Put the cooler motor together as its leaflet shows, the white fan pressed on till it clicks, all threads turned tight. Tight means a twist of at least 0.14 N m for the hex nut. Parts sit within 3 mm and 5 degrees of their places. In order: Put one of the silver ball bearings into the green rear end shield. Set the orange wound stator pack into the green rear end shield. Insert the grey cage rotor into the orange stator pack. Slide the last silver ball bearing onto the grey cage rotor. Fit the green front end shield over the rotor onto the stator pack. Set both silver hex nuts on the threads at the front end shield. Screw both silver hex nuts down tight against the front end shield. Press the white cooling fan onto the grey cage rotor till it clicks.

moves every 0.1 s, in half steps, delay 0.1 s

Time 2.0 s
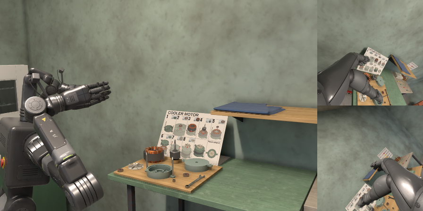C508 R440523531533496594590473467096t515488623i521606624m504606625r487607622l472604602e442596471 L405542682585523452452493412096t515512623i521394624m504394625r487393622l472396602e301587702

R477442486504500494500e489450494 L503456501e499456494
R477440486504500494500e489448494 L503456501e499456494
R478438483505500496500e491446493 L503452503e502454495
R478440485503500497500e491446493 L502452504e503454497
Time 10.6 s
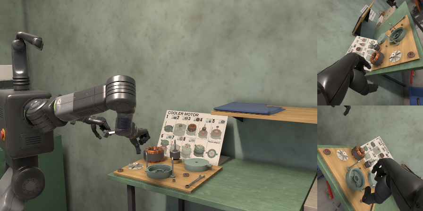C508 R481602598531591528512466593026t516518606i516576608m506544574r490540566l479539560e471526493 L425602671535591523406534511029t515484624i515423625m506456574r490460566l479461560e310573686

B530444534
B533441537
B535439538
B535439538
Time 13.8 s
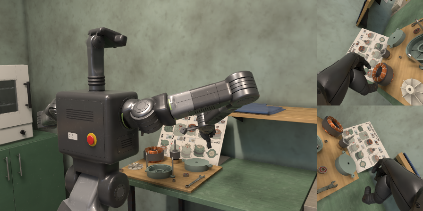C508 R558598603530589533494467594026t516518606i516576608m506544574r490540566l479539560e568524501 L468602662527591532408534482029t515484624i515423625m506456574r490460566l479461560e355573641

R569482453500524496500
R568486449501524497500
R563490449502524499500
R556494448501524502500
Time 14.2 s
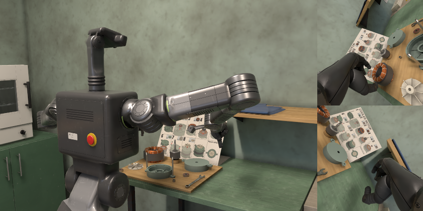C508 R572596594537588529507466594026t516518606i516576608m506544574r490540566l479539560e566525490 L468602662527591532408534482029t515484624i515423625m506456574r490460566l479461560e355573641

R547498452501524506500e486538441
R535504455501522508500e485548445
R526512463503518512500e487558453
R519522468502518514500e488566462
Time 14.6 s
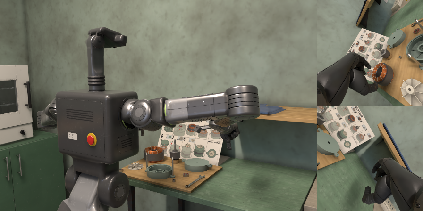C508 R580596585537590524523466591026t516518606i516576608m506544574r490540566l479539560e563532478 L468602662527591532408534482029t515484624i515423625m506456574r490460566l479461560e355573641

R516532476502520519500e490576472
R507544486500520522500e492586482
R498552501501518523500e497592497 Le500504500
R483558516499514524500e501596513
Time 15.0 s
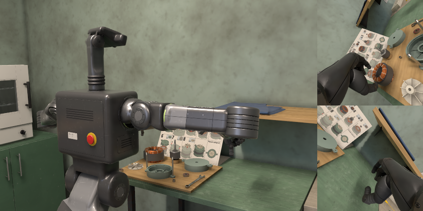C508 R582603580528594522538469587026t516518606i516576608m506544574r490540566l479539560e561546472 L468602662527591532408534482029t515484624i515423625m506456574r490460566l479461560e355572641

R468552533498506525500e504590531
R452552546495500524500e507586543
R439546556494494522500e509578557
R430538565493490520500e511568567
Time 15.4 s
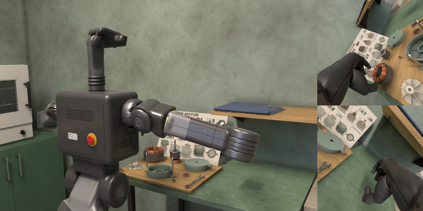C508 R575614587513597519546477586026t516518606i516576608m506544574r490540566l479539560e562564477 L469602662527591533408534482029t515484624i515423625m506456574r490460566l479461560e355573641

R423528570493484518500e512556575
R418520572491480515500e513544581
R419512569491478510500e512532584
R418506563492478506500e510522585
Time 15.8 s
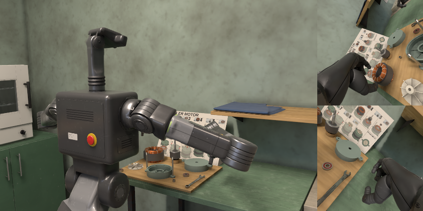C508 R560620600500599514538487592026t516518606i516576608m506544574r490540566l479539560e564575491 L468602662527591533408534482029t515484624i515423625m506456574r490460566l479461560e355573641

R422502557491476504500e508514581
R426496551490476502500e508506579
R434494543491476499500e506500571
R441494536492480497500e505494568
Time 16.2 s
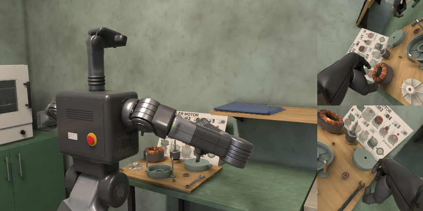C508 R545620611496600507523494597026t516518606i516576608m506544574r490540566l479539560e566578506 L468602662527591532408534482029t515484624i515423625m506456574r490460566l479461560e355573641

R449492528491482495500e504492559
R457492522493484494500e502490551
R466492517494486496500e502490540
R475494513497490497500e502490530
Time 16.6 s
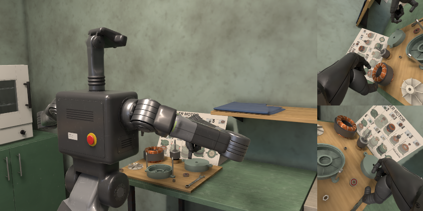C508 R536619616499600502511498599026t516518606i516576608m506544574r490540566l479539560e567577518 L468602662527591532408534482029t515484624i515423625m506456574r490460566l479461560e355573641

R483494507497494497500
R493498503499496498500
hold
hold
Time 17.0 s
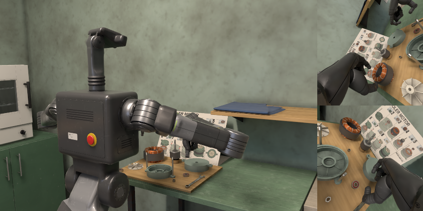C508 R533618618500600500507500600026t516518606i516576608m506544574r490540566l479539560e567576523 L468602662527591532408534482029t515484624i515423625m506456574r490460566l479461560e355573641

R499498498
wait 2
R499508498
R499522498
R499544498
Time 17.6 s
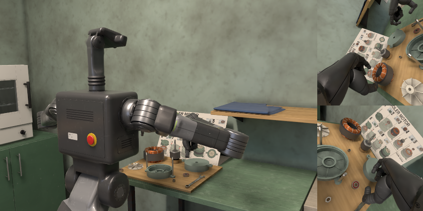C508 R533619618500600500507500600026t516518606i516576608m506544574r490540566l479539560e567576522 L468602662527591532408534482029t515484624i515423625m506456574r490460566l479461560e355573641

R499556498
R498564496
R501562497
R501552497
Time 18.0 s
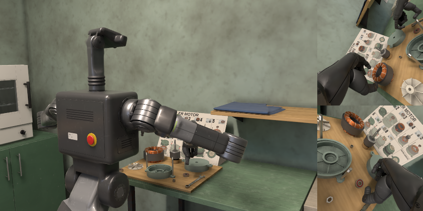C508 R533629617500600500507500600026t516518606i516576608m506544574r490540566l479539560e565580521 L468602662527591532408534482029t515484624i515423625m506456574r490460566l479461560e355573641

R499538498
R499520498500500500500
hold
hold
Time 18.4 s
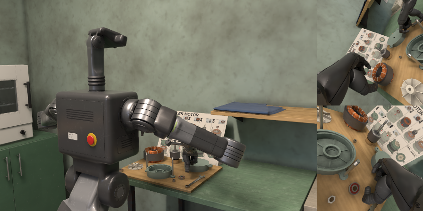C508 R533637617500600500507500600026t516518606i516576608m506544574r490540566l479539560e564584521 L468602662527591532408534482029t515484624i515423625m506456574r490460566l479461560e355573641

hold
R493492490500504500500
R485486480500508500500
R478480468500514500500
R472478460500518500500e502498484
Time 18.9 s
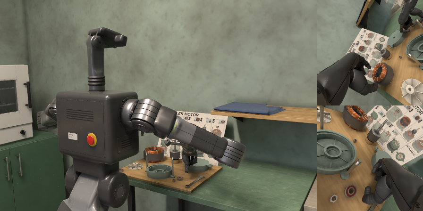C508 R532636616500600500509500600026t516518606i516576608m506544574r490540566l479539560e564584520 L468602662527591532408534482029t515484624i515423625m506456574r490460566l479461560e355573641

R469480457500518500500
R470486461500516500500
R479502472500512500500
R488514481500508500500
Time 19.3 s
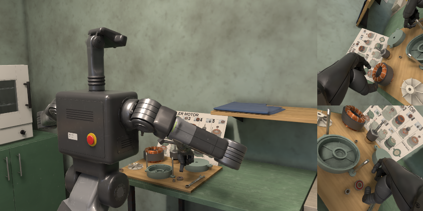C508 R526633608500600500520500598026t516518606i516576608m506544574r490540566l479539560e564584517 L468602662527591532408534482029t515484624i515423625m506456574r490460566l479461560e355573641

R494522492
R496522495498502501500
R500514500
hold
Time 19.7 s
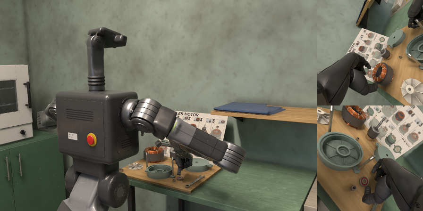C508 R524636606500600500524500597026t516518606i516576608m506544574r490540566l479539560e562587516 L468602662527591532408534482029t515484624i515423625m506456574r490460566l479461560e355573641

hold
hold
R500506500
R500516500
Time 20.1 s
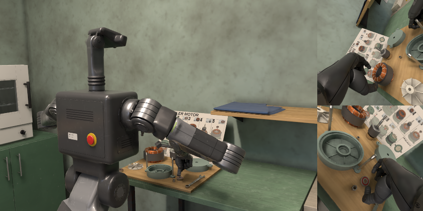C508 R524637606500600500524500597026t516518606i516576608m506544574r490540566l479539560e562587516 L468602662527591532408534482029t515484624i515423625m506456574r490460566l479461560e355573641

R499526498
R499530498
R500526500
R500520500
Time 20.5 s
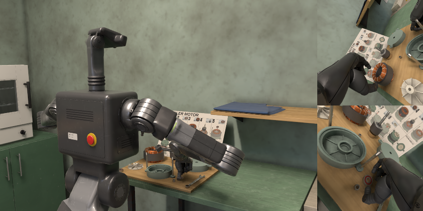C508 R524642606500600499524501597026t516518606i516576608m506544574r490540566l479539560e561589515 L468602662527591532408534482029t515484624i515423625m506456574r490460566l479461560e355573641

hold
R499504498
hold
hold
Rt500504500i500495500
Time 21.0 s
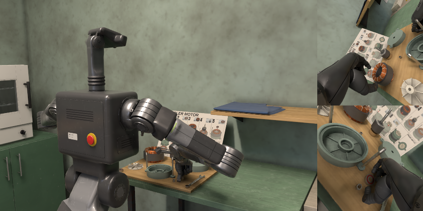C508 R524644606500600500524500597026t516518606i516576608m506544574r490540566l479539560e560590515 L468602662527591532408534482029t515484624i515423625m506456574r490460566l479461560e355573641

hold
Ri501495500
Rt501502500i501495500
Rt501502500i501495500
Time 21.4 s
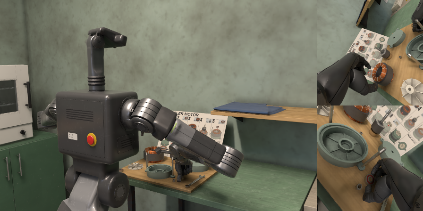C508 R524644606500600500524500597020t516522606i517570608m506544574r490540566l479539560e560590515 L468602662527591532408534482029t515484624i515423625m506456574r490460566l479461560e355573641

Ri500495500
Rt500503500i500498500
Rt500501499i500499499r500500499l500500499
Rt500503499i501496498m500500498r500500497l500500498
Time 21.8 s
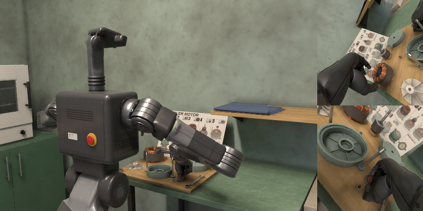C508 R524644606500600500524500597016t517524607i517567608m506543574r490540566l479539560e560590515 L468602662527591532408534482029t515484624i515423625m506456574r490460566l479461560e355573641

Rt500506498i501493497m500500497l501500497
Rm500500497r500500497
Rt500506498i501492497m500500497r500500497l501501497
R500494500m500500497r500500497
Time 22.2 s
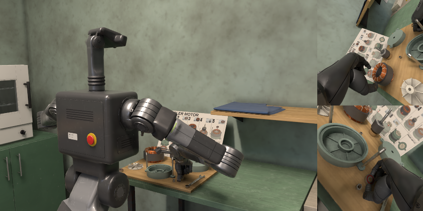C508 R524644606500600500524500597015t517525606i517567608m506544571r490540563l479539557e560590515 L468602662527591532408534482029t515484624i515423625m506456574r490460566l479461560e355573641

R500484500m500500497r500500497l500500498
R507476510m500500497r500500497l500500498
R515474526
R520472548m500500497r500501497l500501498
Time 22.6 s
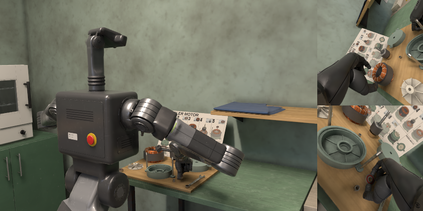C508 R525641607500600500524500597015t517525607i517567608m506544567r491540559l479540554e561589516 L468602662527591532408534482029t515484624i515423625m506456574r490460566l479461560e355573641

R520466568
R508460581e496488573
R491456586m500501498r499501499l500501499
R470456582
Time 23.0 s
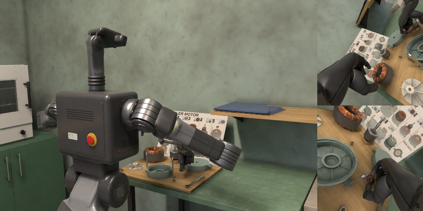C508 R528635620500600499524501597015t517525607i517567608m506544565r491541557l479541552e561588525 L468602662527591532408534482029t515484624i515423625m506456574r490460566l479461560e355573641

R449462569
R434470550r500502499
R422480527
R420492501
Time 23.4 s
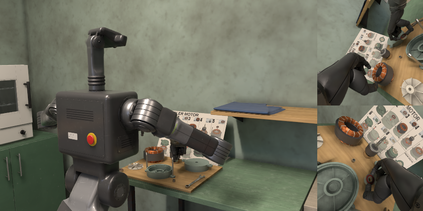C508 R518629633500600499524501597015t517525607i517567608m506545563r490543556l478542551e556588541 L468602662527591532408534482029t515484624i515423625m506456574r490460566l479461560e355573641

R420502480e476518525
R430510464
R448514459
R466520462
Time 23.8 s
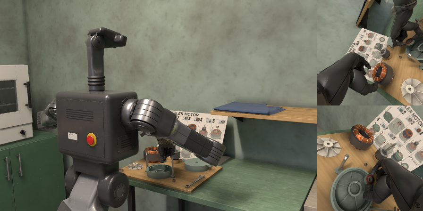C508 R503630630500600500524500597015t517525607i517567608m506545563r490543556l478542551e551591547 L468602662527591532408534482029t515484624i515423625m506456574r490460566l479461560e355573641

R479530472
R490534482
R497532493
R501522497
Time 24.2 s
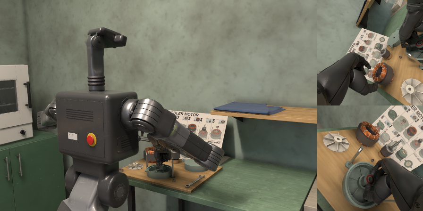C508 R500635625500600500524500597015t517525607i517567608m506545563r490543556l478542551e549595545 L468602662527591532408534482029t515484624i515423625m506456574r490460566l479461560e355573641

hold
hold
R501498497
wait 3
R501500497499500503500
R501502497498500505500
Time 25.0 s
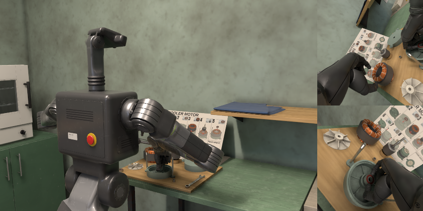C508 R500638625500600499524501597015t517525607i517567608m506545563r490543556l478542551e549596544 L468602662527591532408534482029t515484624i515423625m506456574r490460566l479461560e355573641

R502504499
R502504499
R501504497
R499504498
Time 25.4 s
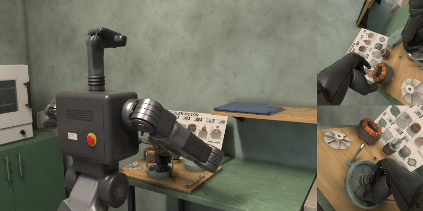C508 R500638625498600498524502597015t517525607i517567608m506545563r490543556l478542551e549597543 L468602662527591532408534482029t515484624i515423625m506456574r490460566l479461560e355573641

R499504498
hold
R501502497
R501502497
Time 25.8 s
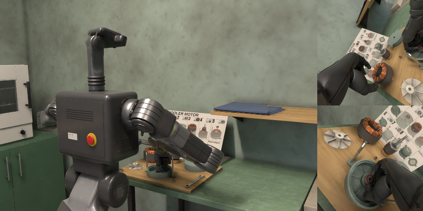C508 R499639625498600498524502597015t517525607i517567608m506545563r490543556l478542551e548597543 L468602662527591532408534482029t515484624i515423625m506456574r490460566l479461560e355573641

hold
hold
hold
hold
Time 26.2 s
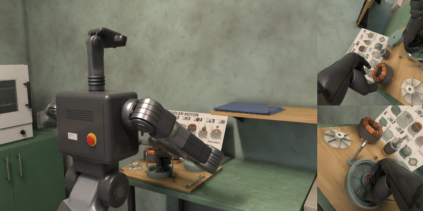C508 R499640625498600498524502597015t517525607i517567608m506545563r490543556l478542551e548597543 L468602662527591532408534482029t515484624i515423625m506456574r490460566l479461560e355573641

hold
R501500497
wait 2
Rt500503499i501496499
Rt500500499i500499500
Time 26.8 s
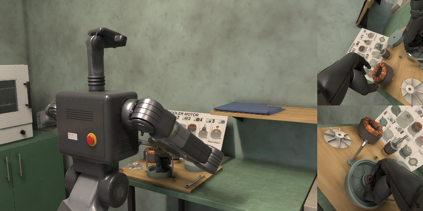C508 R499640625498600499524502597015t517525607i517567608m506545563r490543556l478542551e548597543 L468602662527591532408534482029t515484624i515423625m506456574r490460566l479461560e355573641

Rt500499500i500501500
Rt500498500i500502500
Rt500497500i500503500
Rt499497500i499504500
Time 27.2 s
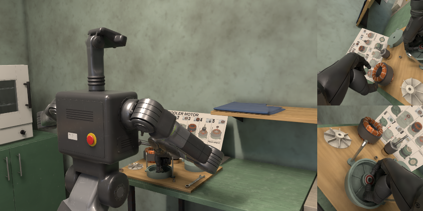C508 R499640625498600499524502597017t517524607i517567608m506545563r490543556l478542551e549597543 L468602662527591532408534482029t515484624i515423625m506456574r490460566l479461560e355573641

Rt499497500i499506500m500499504r500498503l500499502
Ri499506500m500500506r500497504l501497503
Ri499505500m500500506r500498506l500498505
Rm500500506
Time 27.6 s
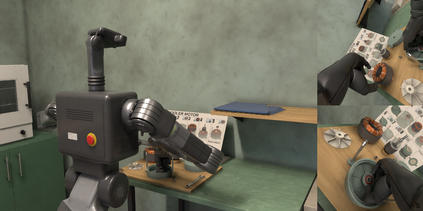C508 R499640625498600498524502597023t516521607i517573607m506544567r490541558l478540553e549597543 L468602662527591532408534482029t515484624i515423625m506456574r490460566l479461560e355573641

R501490497i500499500m500499505l500500502
R501476497r500500502l501500502
R500460504504496498500i500498500m500500502r500500502e510480513
R498448516508492499500r500500502l501500502
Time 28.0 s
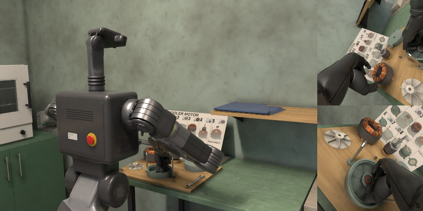C508 R499639625498600498524502597024t516520607i516574607m506543573r490540563l478539557e549597543 L468602662527591532408534482029t515484624i515423625m506456574r490460566l479461560e355573641

R495446535513486499500r500500502l500500502
R493452555514482498500r500500502
R490464569516480497500
R489474572515480500500
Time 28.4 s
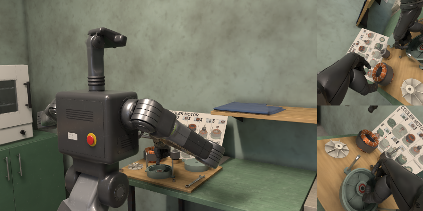C508 R499630631499600505517495598023t516520607i516573607m506544574r490540565l479539560e550593547 L468602662527591532408534482029t515484624i515423625m506456574r490460566l479461560e355573641

R492486558513484501500
R496490543511488500500
R498496525
R499498509504498500500
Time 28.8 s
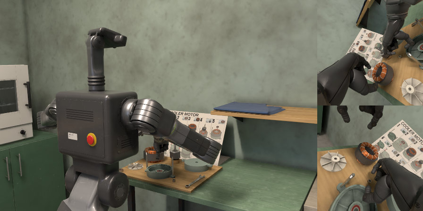C508 R497626643498599513506487599023t516520607i516573607m506544574r490540566l478539560e548591553 L468602662527591532408534482029t515484624i515423625m506456574r490460566l479461560e355573641

hold
R501498497
hold
hold
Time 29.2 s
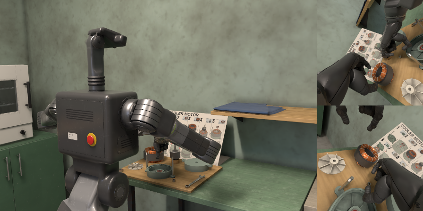C508 R497626645498599515505485599023t516520607i516573607m506544574r490540566l478539560e548591553 L468602662527591532408534482029t515484624i515423625m506456574r490460566l479461560e355573641

Rt501498504i499503506
Rt502490513i498513515
Rt501479517i499524516
Rt500472511i500526508
Rt500478503
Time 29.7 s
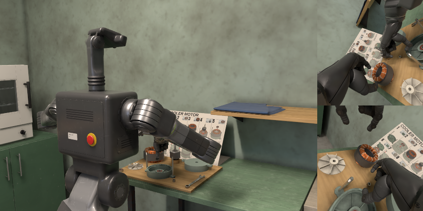C508 R497626645498599515505485599041t518510620i514589623m506544574r490540566l478539560e548591553 L468602662527591532408534482029t515484624i515423625m506456574r490460566l479461560e355573641

Rt498489499i501507499
Rt497496499
Rt498499500
Rt499504501i499496501
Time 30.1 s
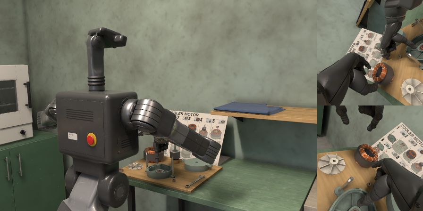C508 R497626645498599515505485599071t515488623i515606624m506544574r490540566l478539560e548591553 L468602662527591532408534482029t515484624i515423625m506456574r490460566l479461560e355573641

R500492504502496499500t500512502i499487502 L507498506497502499500
R498484516504494500500t500515501i500483501 L513500521493502499500
R496474532508490499500t500512500i500486500 L524506540488506498500
R494464548513486499500t500509500i500489500 L532514556483508496500
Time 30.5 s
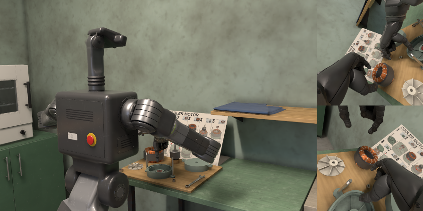C508 R496624647498599517502483599050t515501625i515590625m506544574r490540566l478539560e548590554 L470603664527592529408534482029t515484624i515423625m506456574r490460566l479461560e356573642

R494458561514482498500t500511500i500493500 L538528564481510495500
R491456571517478499500t500511500i500494500e492468538 L540544568476510495500
R491460571517478499500t500503500i500495500 L532556556478510494500
R493472564517482499500t500502500i500496500 L520560537480508493500
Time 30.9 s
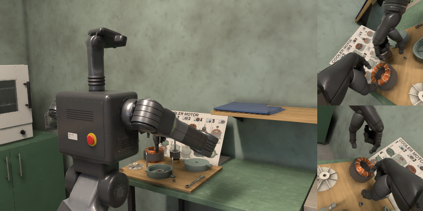C508 R495617660496597525490474596033t515514625i515581625m506544574r490540566l478539560e546586560 L477609676531594514407533483029t515484624i515423625m506456574r490460566l479461560e363574645

R494492546513486501500t500502500 L509554516487506495500
R495512530512488502500 L503540503
R497524514t500501500i500497500 L501522497
R499528503i500500501
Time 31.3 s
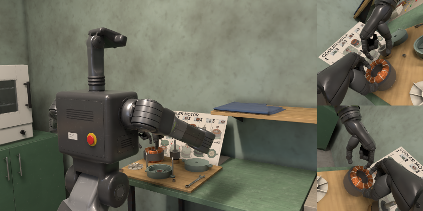C508 R494617669493594533481467592030t515515625i515578625m506544574r490540566l478539560e544584564 L479619680534594506408535484029t515484624i515423625m506456574r490460566l479461560e368579646

R499518498t500501500i500501500
Ri500501500
hold
hold
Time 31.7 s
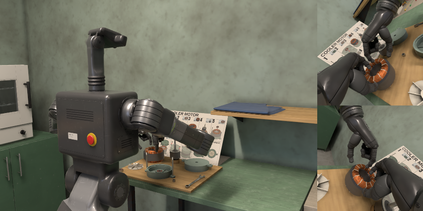C508 R493620670493594533481466592029t515516625i515578625m506544574r490540566l478539560e543586564 L479620680534594506408535484029t515484624i515423625m506456574r490460566l479461560e368579646

hold
hold
L500496496
L500494496
hold
R501496497
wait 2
R501508497 L500508496
